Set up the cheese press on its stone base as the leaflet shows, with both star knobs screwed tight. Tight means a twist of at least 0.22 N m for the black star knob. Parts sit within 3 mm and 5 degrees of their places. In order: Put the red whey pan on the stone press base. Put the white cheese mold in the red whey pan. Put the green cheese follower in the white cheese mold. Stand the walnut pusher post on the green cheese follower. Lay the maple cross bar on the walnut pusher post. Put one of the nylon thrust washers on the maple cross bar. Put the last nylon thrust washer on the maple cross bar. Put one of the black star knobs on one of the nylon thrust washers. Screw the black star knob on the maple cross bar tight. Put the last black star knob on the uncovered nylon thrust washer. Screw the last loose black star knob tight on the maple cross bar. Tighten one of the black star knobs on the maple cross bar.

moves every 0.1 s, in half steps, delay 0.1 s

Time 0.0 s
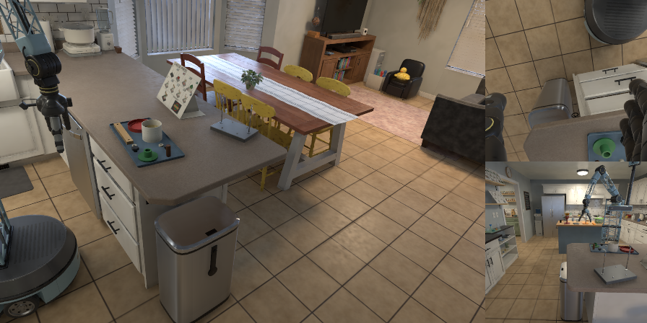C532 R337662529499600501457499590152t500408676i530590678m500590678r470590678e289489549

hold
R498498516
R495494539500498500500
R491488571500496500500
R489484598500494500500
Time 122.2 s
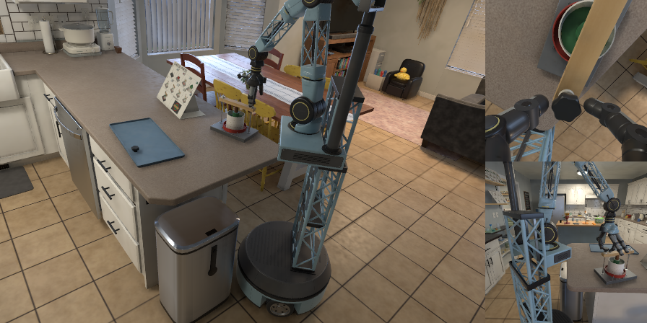C532 R532672694500600500516500599046t500465676i530624657m500534678r470624657e583520631

R500500500502420499500
R499498498500420500500
R500498500500420500500
R500500500499420498500
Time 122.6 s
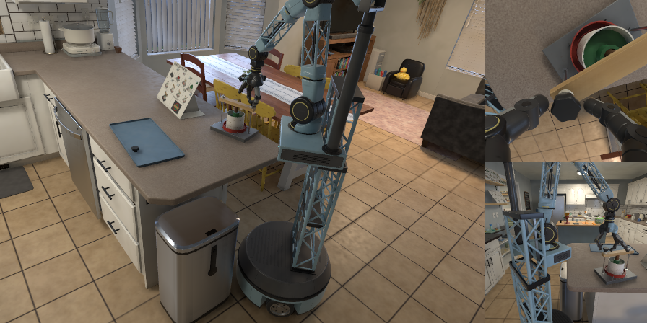C532 R532672694500600500455500589046t500465676i530625657m500534678r470625657e584520631

R500502500501420497500
R500500500502420499500
R499500498500420500500
R499500498500420500500
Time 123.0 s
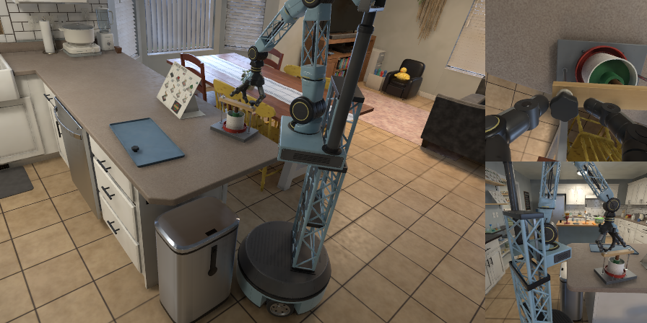C532 R532672694500600500416500554046t500465676i530625657m500534678r470625657e584520631

R500500500500422500500
R500500500499422498500
R500500500501420497500
R500500500502420499500
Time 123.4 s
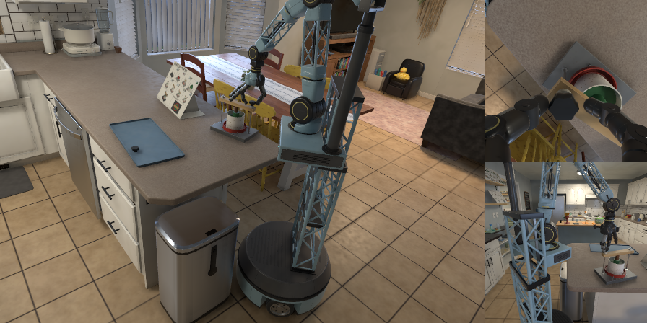C532 R532672694500600500401500488046t500465676i530625657m500534678r470625657e584520631

R502500499500420500500
R502500499500420500500
R500500500500420500500
R500500500502420499500
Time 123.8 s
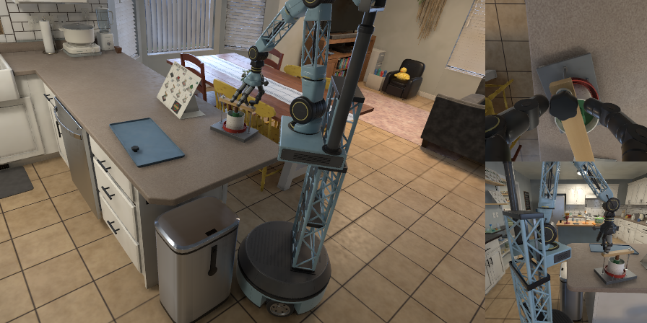C532 R532672694500600500426500432046t500465676i530625657m500534678r470625657e584520631

R500500500502420499500
R500500500499420498500
R500500500499420498500
R500500500502420499500
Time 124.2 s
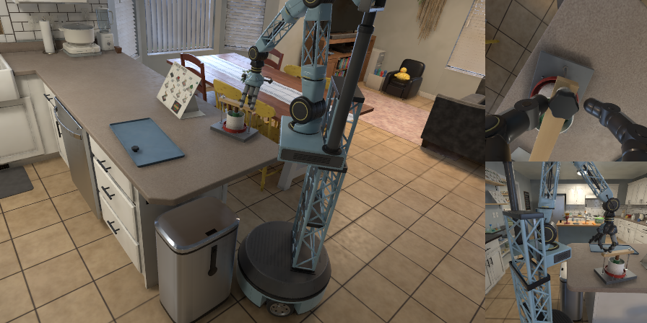C532 R532672694500600500479500402046t500465676i530625657m500534678r470625657e584520631

R502500499502426499500
R502498499500438500500
R501500502500456500500
hold
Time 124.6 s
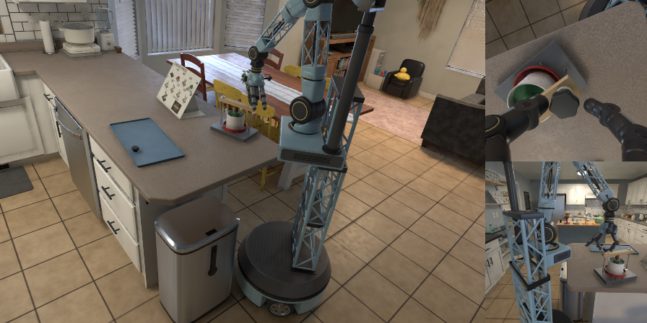C532 R532672694500600500534500406046t500465676i530625657m500534678r470625657e584520631

R500500500500496500500
hold
hold
R498500501500504500500t500503500m500497500
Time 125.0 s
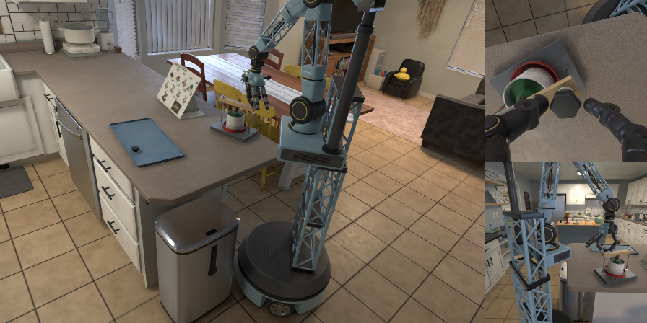C532 R532672694500600500542500409046t500465676i530625657m500534678r470625657e584520631

R498500501500506500500t500505500m500494500
R498500501500506500500m500491500
R500498500500510500500t500504500m500496500
R500498500500518500500t500504500m500496500
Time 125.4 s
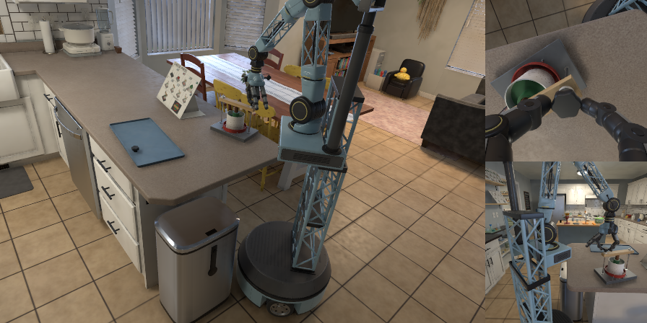C532 R532672694500600500539500408037t500468676i530625657m500529678r470625657e584520632

R498500501500530500500t500504500m500501500
R500500500500552500500t500504499i500498501m500493498r500498502
R500500500500570500500t500508497i500493506m500485495r500493506
R502500499498578501500t500512496i500493506m500478493r500493506
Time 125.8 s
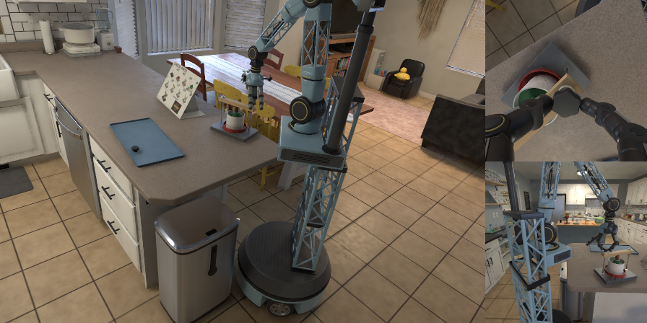C532 R532672694500600500515500401034t500471676i530624657m500528678r470624657e584520631

R500500500498580501500i500492506m500480493r500492506
R499500498500580500500t500513496i500492506r500492506
R501500497501580502500i500492506r500492506
R501500497499580503500i500492505m500481494r500492505
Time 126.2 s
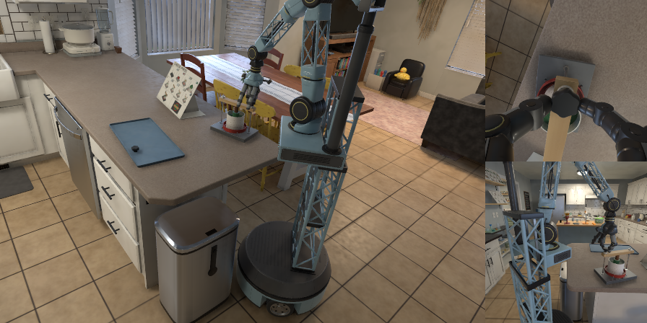C532 R531672695500600500456500410031t500471676i530615665m500525677r470615664e583520632

R500500496498578501500i500492505r500492505
R500500496498578501500i500492505r500492505
R500500496498580501500i500492505r500492505
R500500496498580501500i500492504m500482494r500492504
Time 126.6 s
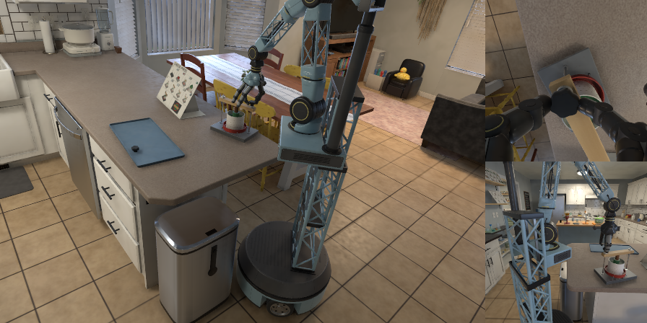C532 R532672695500600500413500451031t500470676i530605671m500524677r470606671e583520632

R498500494500578500500
R498500494500578500500i500496502r500496502
R497500493499580503500i500497501r500496502
R497500493499580503500
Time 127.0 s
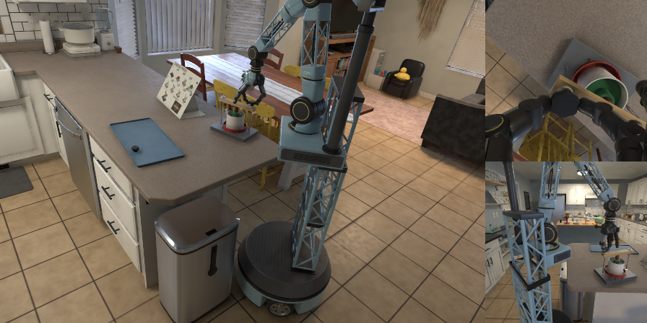C532 R532672695501600500401500517031t500470676i530597675m500524678r470597675e583520632

R497500493498580501500
R495500493498578501500
R495500493501578502500
R495500493501580502500
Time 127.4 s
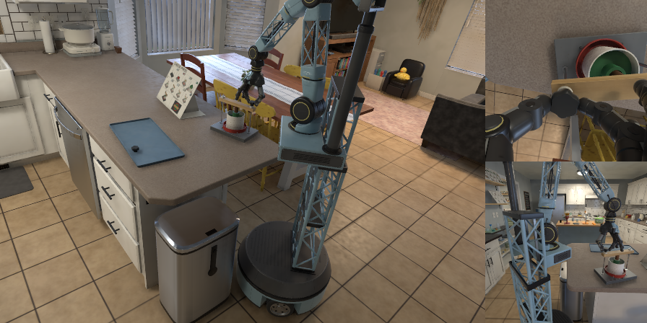C532 R532672695501600500424501565031t500470676i530595676m500524678r470595677e583520632

R493500494499580503500
R491500495499578503500
R491500495500578500500
R492500497500580500500
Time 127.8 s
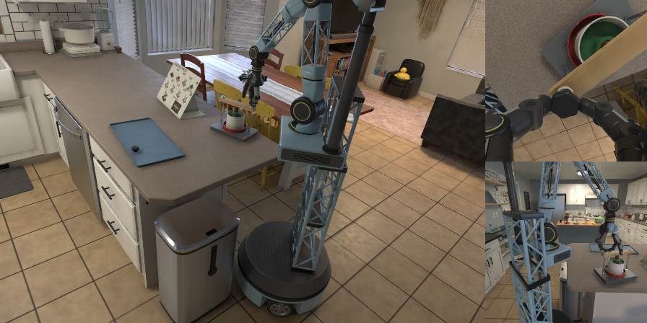C532 R533672695500600500482500598031t500470676i530595676m500525678r470595677e583520631

R490500498501580502500
R491500499501578502500
R491500499501578502500
R491500499501580502500
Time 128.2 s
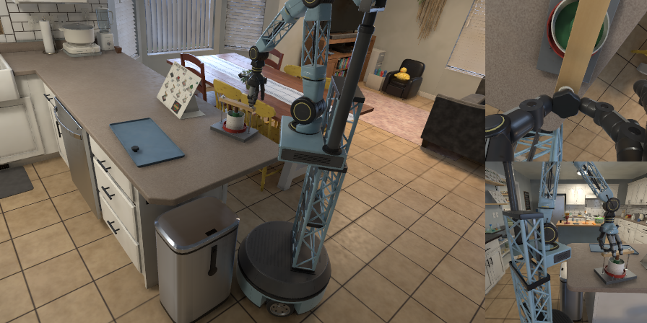C532 R533672694501600500541500591031t500471675i530595676m500526678r470595677e583520631

R492500501499580503500
R493500503499578503500
R493500503501578502500
R493500503501580502500
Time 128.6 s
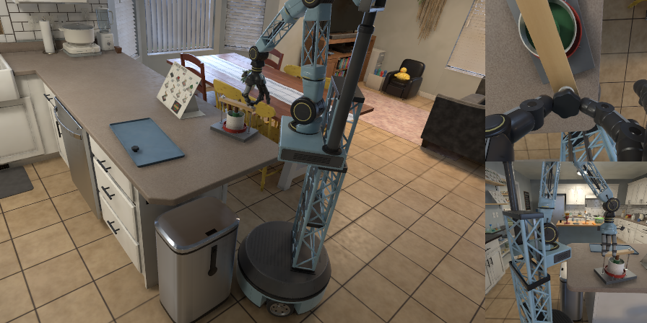C532 R533672694500600500586500551031t500472675i530595676m500526678r470595677e583520631

R495500504501580502500
R495500504501578502500
R495500504499578503500
R497500503499574503500
